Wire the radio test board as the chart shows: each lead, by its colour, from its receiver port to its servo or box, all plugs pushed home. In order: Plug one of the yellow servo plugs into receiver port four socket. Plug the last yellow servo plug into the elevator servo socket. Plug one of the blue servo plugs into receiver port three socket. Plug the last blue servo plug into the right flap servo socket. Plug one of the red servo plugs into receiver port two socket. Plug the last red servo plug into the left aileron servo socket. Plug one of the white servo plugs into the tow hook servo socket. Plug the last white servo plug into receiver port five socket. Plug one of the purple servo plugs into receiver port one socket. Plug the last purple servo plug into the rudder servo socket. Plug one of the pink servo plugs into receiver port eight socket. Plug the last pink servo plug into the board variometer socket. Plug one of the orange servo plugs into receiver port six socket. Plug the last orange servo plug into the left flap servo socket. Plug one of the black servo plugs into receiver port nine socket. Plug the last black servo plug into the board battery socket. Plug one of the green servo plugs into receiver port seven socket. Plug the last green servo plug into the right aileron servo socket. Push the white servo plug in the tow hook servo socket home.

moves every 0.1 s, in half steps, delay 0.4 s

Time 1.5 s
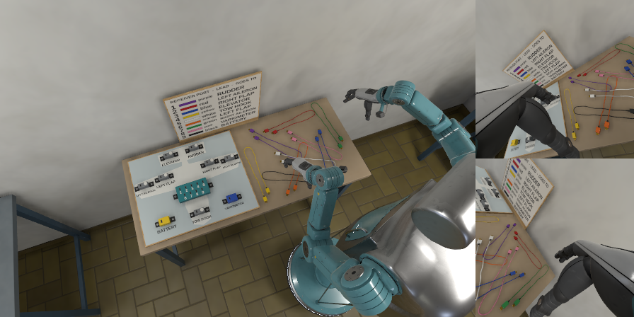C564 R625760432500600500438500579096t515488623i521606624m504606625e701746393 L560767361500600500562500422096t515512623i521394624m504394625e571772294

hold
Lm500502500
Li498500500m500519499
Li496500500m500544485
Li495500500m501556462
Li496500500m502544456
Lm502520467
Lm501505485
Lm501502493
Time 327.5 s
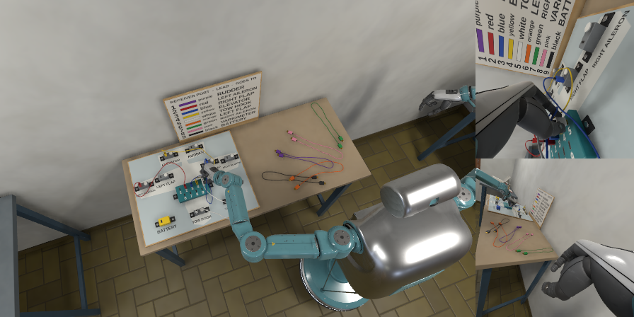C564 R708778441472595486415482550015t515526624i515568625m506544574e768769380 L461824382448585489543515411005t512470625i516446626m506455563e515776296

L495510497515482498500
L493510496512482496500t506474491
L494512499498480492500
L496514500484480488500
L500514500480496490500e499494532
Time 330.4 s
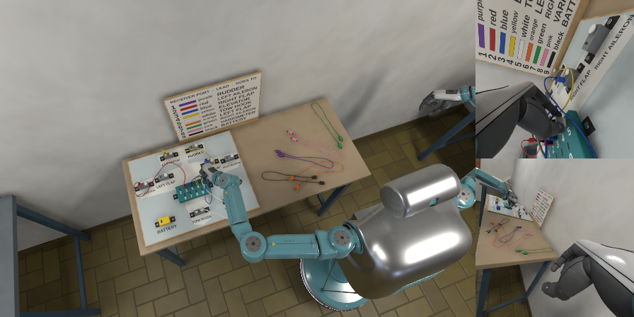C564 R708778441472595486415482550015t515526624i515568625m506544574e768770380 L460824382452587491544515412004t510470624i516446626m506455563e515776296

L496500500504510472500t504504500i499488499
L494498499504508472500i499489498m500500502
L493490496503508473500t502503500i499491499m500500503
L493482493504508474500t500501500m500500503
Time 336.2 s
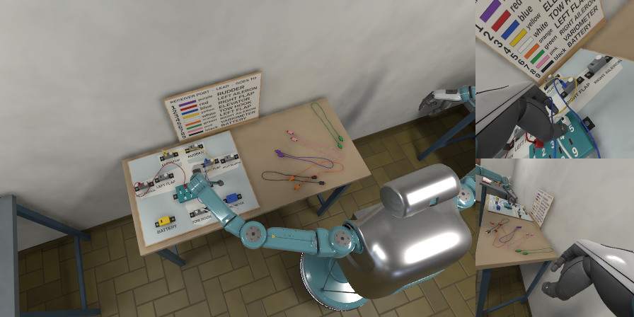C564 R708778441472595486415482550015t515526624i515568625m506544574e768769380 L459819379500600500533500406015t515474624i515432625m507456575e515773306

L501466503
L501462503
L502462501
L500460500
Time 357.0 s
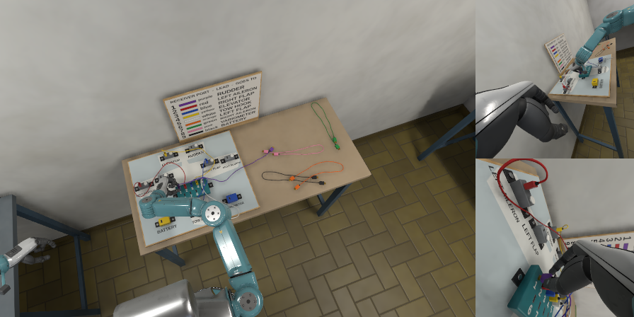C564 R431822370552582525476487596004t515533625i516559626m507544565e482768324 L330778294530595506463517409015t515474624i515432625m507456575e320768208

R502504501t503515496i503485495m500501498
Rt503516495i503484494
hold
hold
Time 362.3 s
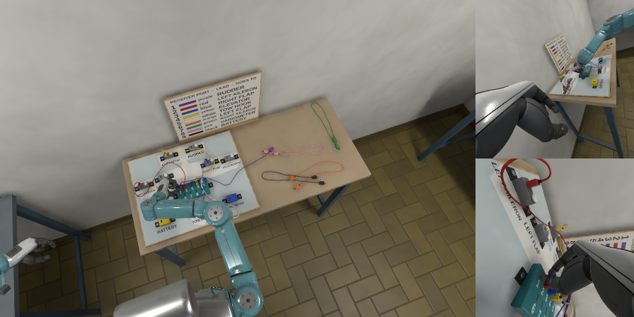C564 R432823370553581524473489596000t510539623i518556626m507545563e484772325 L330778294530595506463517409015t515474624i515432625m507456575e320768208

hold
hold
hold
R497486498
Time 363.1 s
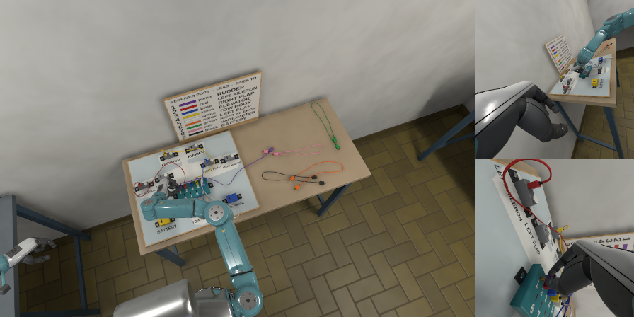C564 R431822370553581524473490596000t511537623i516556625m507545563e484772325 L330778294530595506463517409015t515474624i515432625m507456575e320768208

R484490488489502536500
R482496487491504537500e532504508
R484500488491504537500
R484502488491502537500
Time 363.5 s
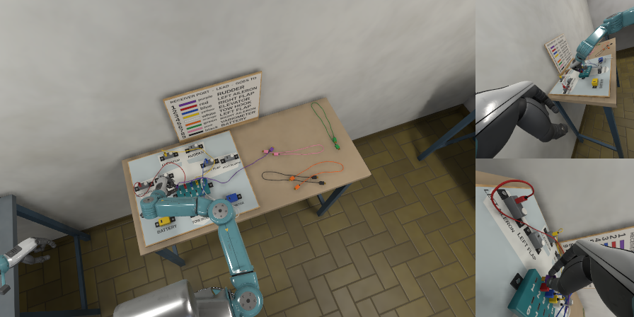C564 R428817368537591520476489596000t511537623i516556625m507545563e489770326 L330778294530595506463517409015t515474624i515432625m507456575e320768208

R484506488488502538500
R484506488488502538500
R484508488491504537500
R482510487491504537500
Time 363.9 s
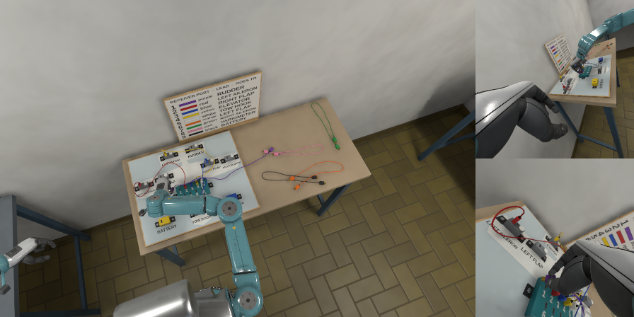C564 R423817364511598513481489598000t511537623i516556625m507545563e496772328 L330778294530595506463517409015t515474624i515432625m507456575e320768208

R482512487490502539500
R484514488491502537500e533532500
R484518488491502537500e530532497
R482520487491502537500
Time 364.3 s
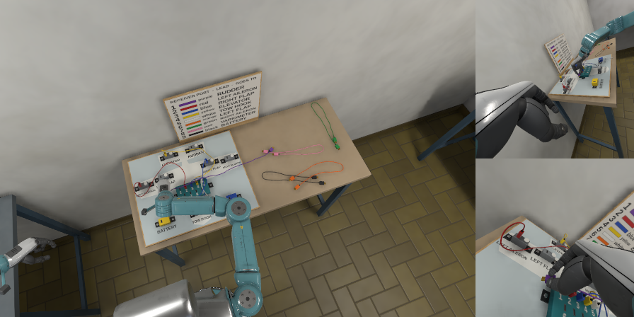C564 R418819361484599506486492599000t511537623i516556625m507545563e503779328 L330778294530595506463517409015t515474624i515432625m507456575e320768208

R484522488488502538500
R484526488488502538500
R484528488491504537500
R484532488493504531500
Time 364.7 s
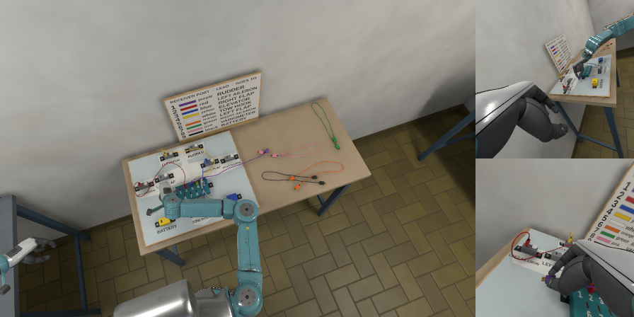C564 R414822359457590500489494599000t511537623i516556625m507545563e510787328 L330778294530595506463517409015t515474624i515432625m507456575e320768208

R486534489494502525500
R490530494496500514500
R495524497
R497514498
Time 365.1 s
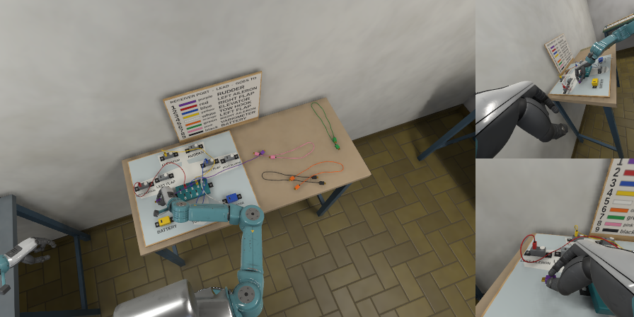C564 R409827356436576496492499600000t511537623i516556625m507545563e515798324 L330778294530595506463517409015t515474624i515432625m507456575e320768208

Rt501509497i502489496
Rt501512497i502487495
Rt502514496i503485494
Rt502515495i503483493
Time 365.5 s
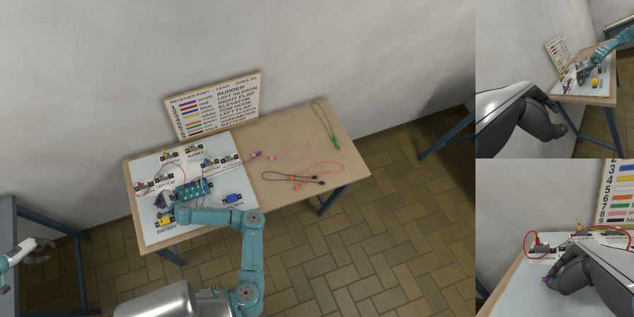C564 R408831355430572495493500600000t511537624i516556625m507545563e515802323 L330778294530595506463517409015t515474624i515432625m507456575e320768208

Rt502517494i503481492
Rt502518493i503480491
hold
hold
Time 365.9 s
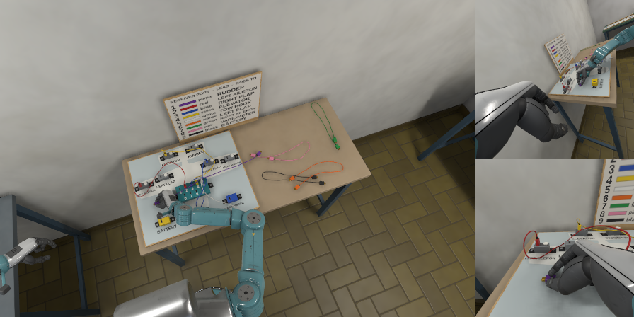C564 R408831355430572495493500600000t511537624i517556625m507545563e515803323 L330778294530595506463517409015t515474624i515432625m507456575e320768208

hold
Rt501517494
Rt501516494
Rt500508498i502490497
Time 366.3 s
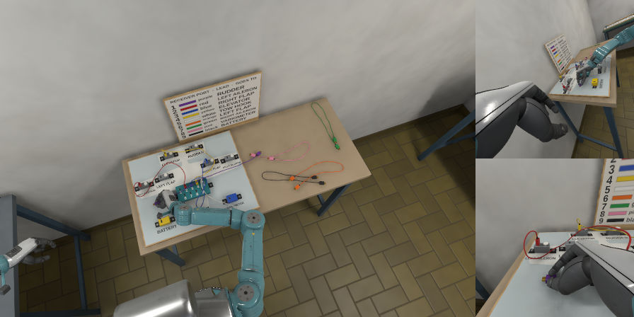C564 R408831355430571495493500600000t510538623i516556625m507545563e515802323 L330778294530595506463517409015t515474624i515432625m507456575e320768208

Rt501500500i500501500
Rt501499500
Rt500499500i499503500
Rt500498500i499503500
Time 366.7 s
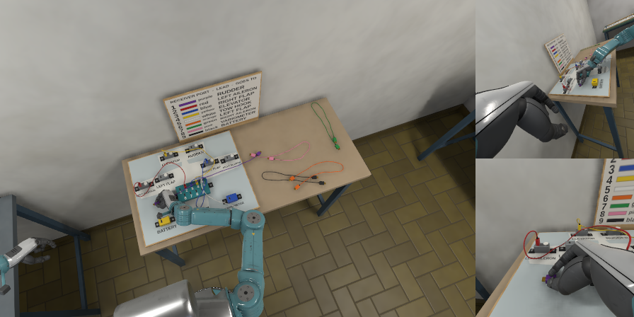C564 R408831355430571495493500600000t510538623i516556625m507545563e515803323 L330778294530595506463517409015t515474624i515432625m507456575e320768208

Rt500497499i499505500
Rt503490500i499513500m500501503
Rt504490500i498515500m500499506
Rt504493501i498516501m500497506
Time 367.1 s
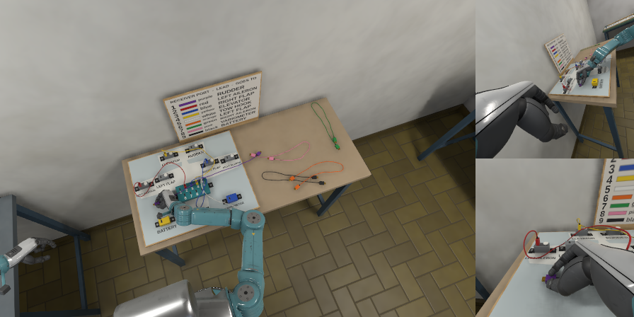C564 R408831355430572495492500600001t510535624i516556625m507545563e515803323 L330778294530595506463517409015t515474624i515432625m507456575e320768208

Ri499510500m500498506
Ri500502501m500501504
Rt501500500i500496500m500501505
R500494500i500494500e501490503
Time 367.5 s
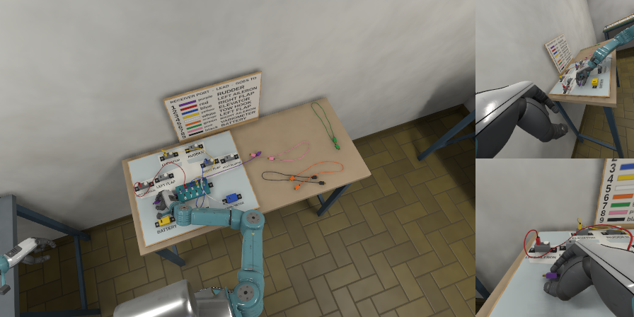C564 R407832355431572495492500600016t514526624i515570625m507544568e515803322 L330778294530595506463517409015t515474624i515432625m507456575e320768208

R500484500m500500502e501486506
R515482502500500507500m499500501e523496500
R539488505498500518500e553510491
R555492506497500524500e574516480
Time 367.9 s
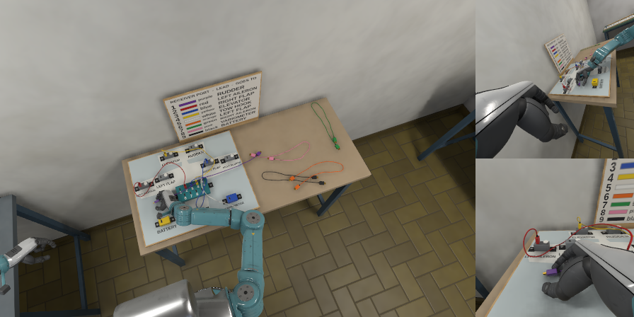C564 R408832355431572495492500600016t515526624i515570625m507544573e515802323 L330778294530595506463517409015t515474624i515432625m507456575e320768208

R559492504499500525500i500499500e577516475
R543494503500500519500
R518498502499500509500
R503500499
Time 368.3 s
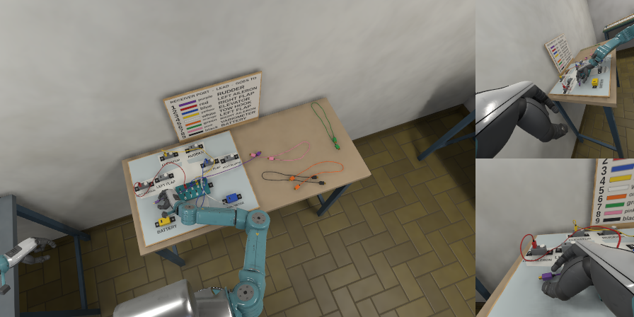C564 R414829356424564494493500600015t515526624i515569625m506544574e525803321 L330778294530595506463517409015t515474624i515432625m507456575e320768208

hold
hold
hold
hold
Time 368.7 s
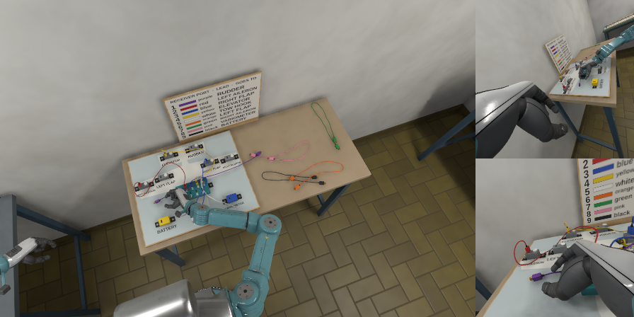C564 R420827356418557494493500600015t515526624i515568625m506544574e532805318 L330778294530595506464517409015t515474624i515432625m507456575e320768208

R501456503500496500500t500502500i500497500
R502412508500490500500
R503396514500482500500t500508498i501491498m500500498e510422525
R504406519498476499500t500500501i500499500m501500500e512416522
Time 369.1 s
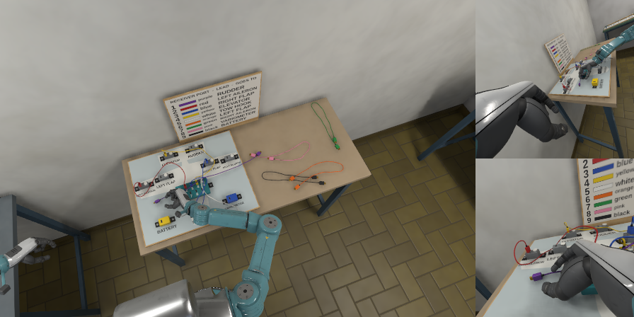C564 R420828356418558494493500600015t515526624i515568625m506544574e532805318 L330778294530595506463517409015t515474624i515432625m507456575e320768208

R507430526498470499500t501506499i501493499m500500499
R507462530500466500500t500498501i500503501m500500501
R502512532500466500500m500500501
R496556526500468500500i499504501
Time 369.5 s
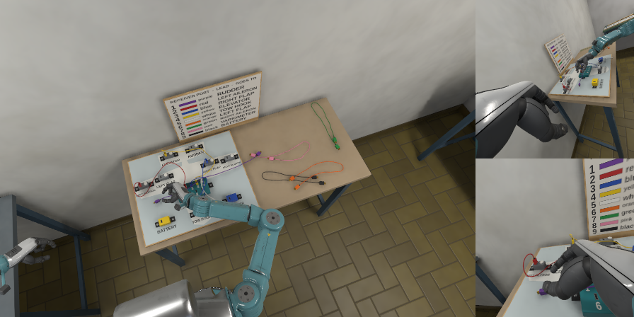C564 R420808358420558484481500598007t515531623i516562624m506544573e534790323 L330778294530595506463517409015t515474624i515432625m507456575e320768208

R490584515501476503500
R488590504501484503500t500499500
R489580498
R492560495
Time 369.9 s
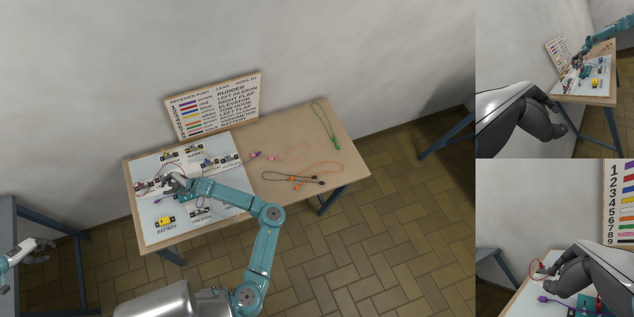C564 R421809364426558465458501591010t515529624i516564625m506544574e531786324 L330778294530595506463517409015t515474624i515432625m507456575e320768208

R496534495
R498512499
hold
hold
